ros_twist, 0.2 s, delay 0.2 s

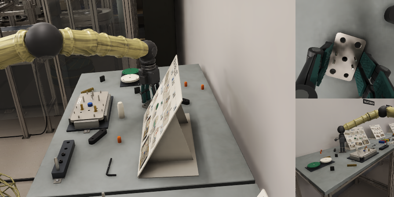R 882 -437 29, 1 0 -100, 34 -94 0, 52. Base. Camera 227 -1653 672, 42 80 -42, 86 -50 -8

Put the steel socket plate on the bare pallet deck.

twist: {linear: {x: 0.001, y: -0.002, z: 0.002}, angular: {x: 0.00, y: 0.00, z: 0.00}}
gripper: {position: 0.012}
cmd_vel: {linear: {x: 0.000, y: 0.000}, angular: {z: 0.00}}
